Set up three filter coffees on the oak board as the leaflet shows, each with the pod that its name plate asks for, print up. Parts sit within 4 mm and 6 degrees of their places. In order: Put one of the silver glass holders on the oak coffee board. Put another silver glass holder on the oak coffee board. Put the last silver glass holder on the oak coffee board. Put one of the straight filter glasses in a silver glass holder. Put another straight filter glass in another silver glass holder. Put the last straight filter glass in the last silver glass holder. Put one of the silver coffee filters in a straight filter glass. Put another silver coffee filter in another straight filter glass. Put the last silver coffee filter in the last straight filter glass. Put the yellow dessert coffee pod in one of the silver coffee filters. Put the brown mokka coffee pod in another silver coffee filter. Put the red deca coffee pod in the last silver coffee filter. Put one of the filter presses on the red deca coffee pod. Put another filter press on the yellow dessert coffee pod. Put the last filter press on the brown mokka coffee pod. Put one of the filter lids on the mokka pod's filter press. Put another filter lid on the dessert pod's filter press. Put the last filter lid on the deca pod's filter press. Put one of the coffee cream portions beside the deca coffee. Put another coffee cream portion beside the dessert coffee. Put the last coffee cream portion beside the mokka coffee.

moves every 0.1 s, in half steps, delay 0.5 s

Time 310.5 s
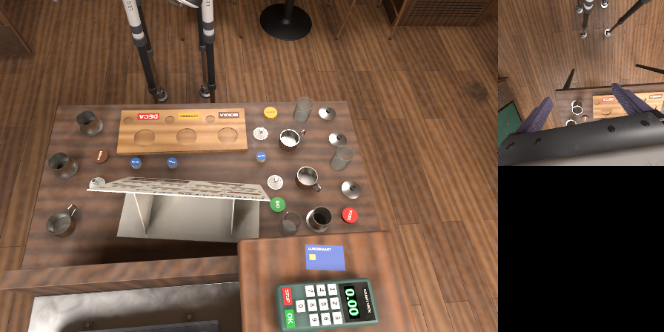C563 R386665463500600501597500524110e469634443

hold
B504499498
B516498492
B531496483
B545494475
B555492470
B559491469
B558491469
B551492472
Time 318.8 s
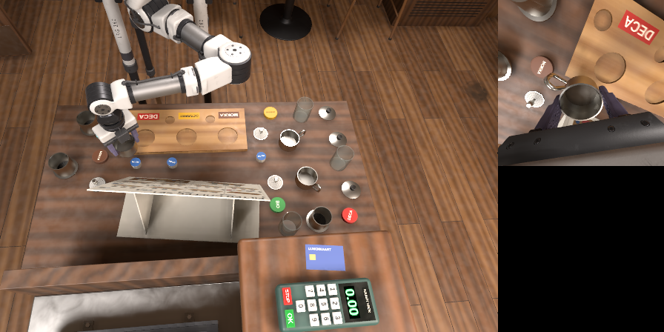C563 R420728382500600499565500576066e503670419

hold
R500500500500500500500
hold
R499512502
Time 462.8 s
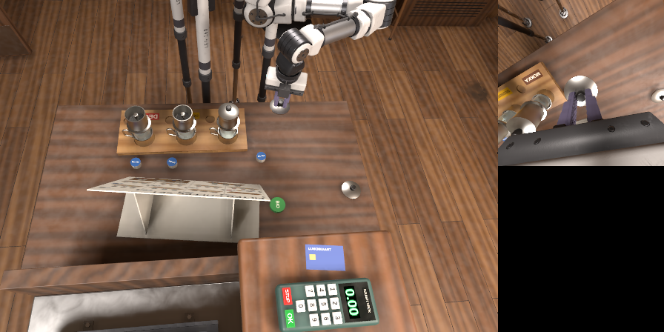C563 R530700404501600500598499482016e602654456

R373468488e407492404
R372474490
R373486493e395502418
R379498494e396514425
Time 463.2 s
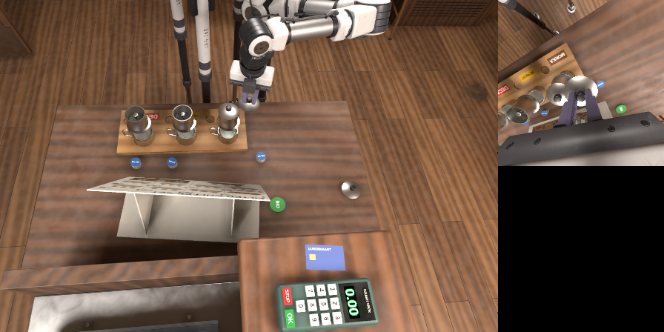C563 R508692399501600500598499482016e591645440

R400522494e414516445
R423542493e438516463
R456552496e469518478
R483550497499500502500e491520488
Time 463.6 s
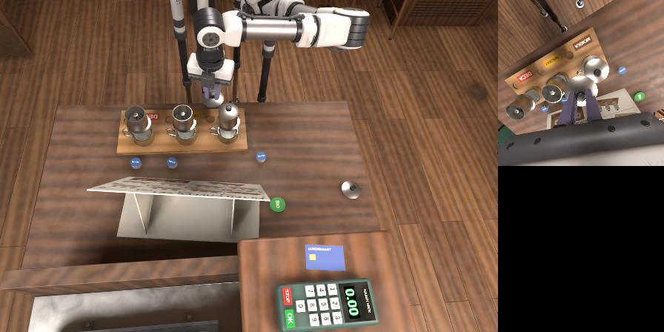C563 R478686396501600500598499482016e565640416

R498532499e505514496
Re504504500
R501502498
hold
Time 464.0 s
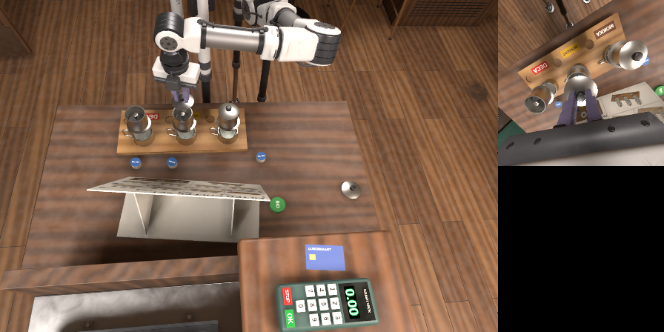C563 R462693395501600500598499482016e550644406

R500502500
R503514499
R504528500
R504532500
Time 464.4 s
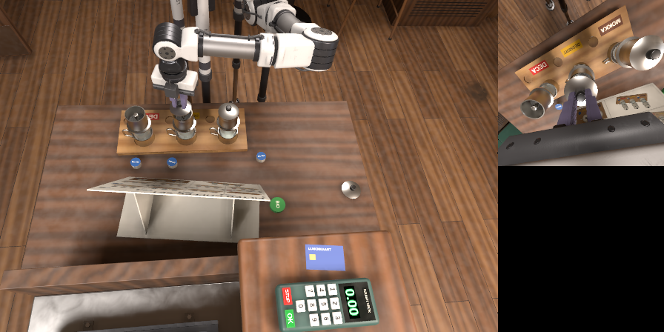C563 R461697395500600500598500482016e550645406

R502526501
R500514500
hold
hold
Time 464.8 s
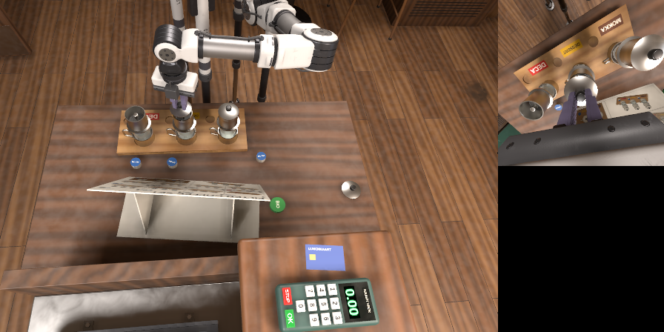C563 R461699395500600500598500482016e551646406

R500500500500500500513
hold
hold
hold
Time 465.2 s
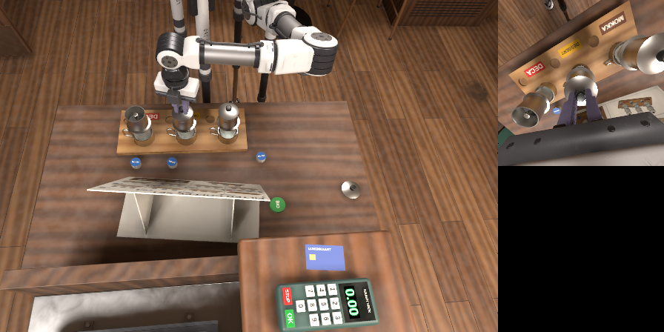C563 R462703395500600500598500482016e551649405

R500496500
R501478498
R509462496
R536466488
R566484480e558498528
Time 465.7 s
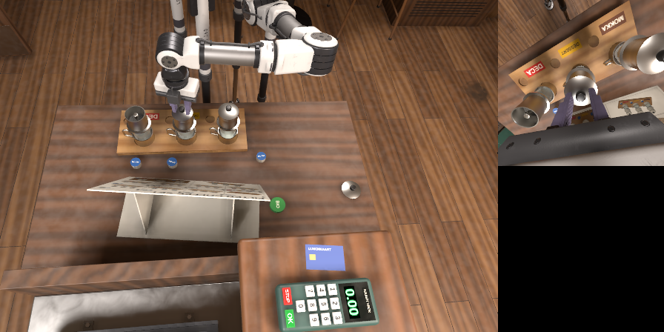C563 R462703395500600500598500482029e551649405

R597502470e581510539
R616512462e593522546
R624520460e595532551
R626522461500500500508e588532556
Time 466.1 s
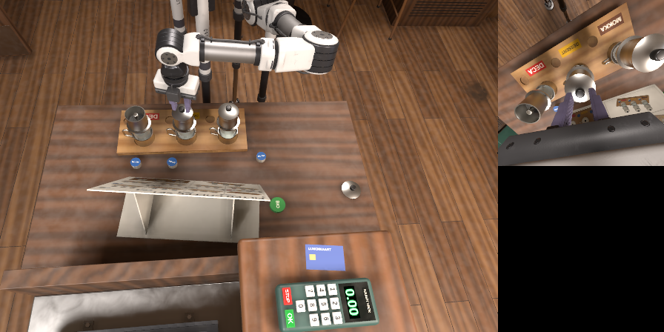C563 R462699395500600500598500482029e552647406

R626522461e580530561
R626522461e571530561
R626522461499500497500e560530557
R626522461e552528555
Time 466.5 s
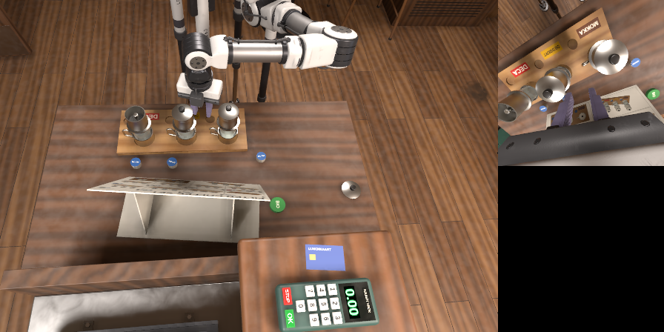C563 R484699388500600500598500482029e572651416

R626522461e546526553
R627522459e541522553
R626522461e533522547
R626524461e527520541
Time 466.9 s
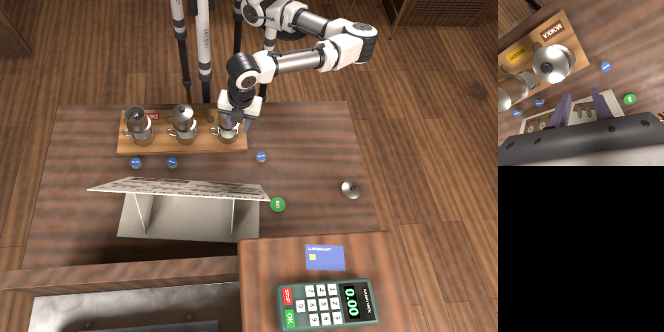C563 R507703381499600500598501482037e585656426

R624522460e521518532
R624522460e513514521
R624522460e511514518
R624524460e507516508
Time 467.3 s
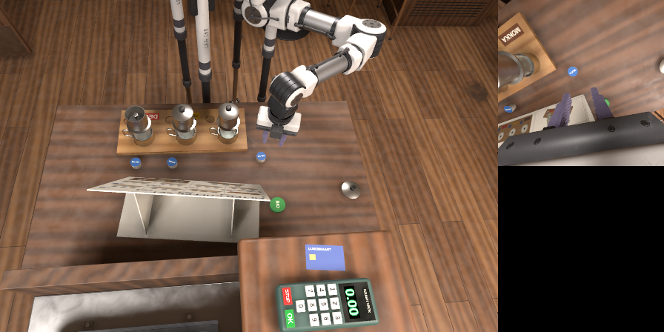C563 R533708373500600500598500482037e595662437

R624528460e502512501
R621534461
R610542464
R594550468
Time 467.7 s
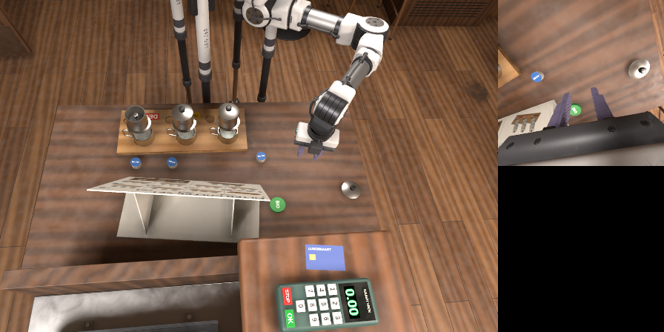C563 R560713364500600500598500482037e600666444

R561554477
R530548487
R507530495
R500510496
